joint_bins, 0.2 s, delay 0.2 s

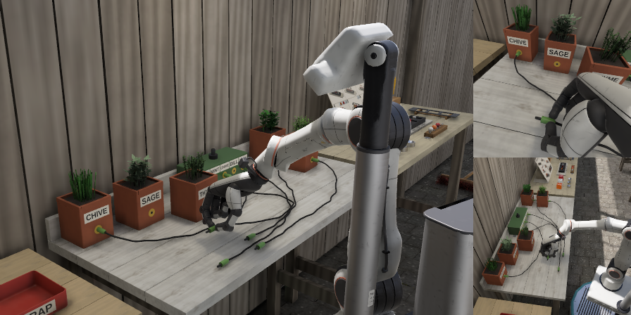R joints 7 -4 123 36 51 -54, 538 109 899, -14 43 -89, 98 21 -6, 0, tips 25 49 155, 26 77 157, 9 62 91, -14 59 81, -31 58 74. Torso joints 350. Base. Camera -609 769 1573, 80 -51 -33, -54 -84 0

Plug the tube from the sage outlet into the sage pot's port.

114 129 122 90 113 199 0 128 129 128 129 127 128 128 128 128 128 129 128 128 129 128 128 128 128 128
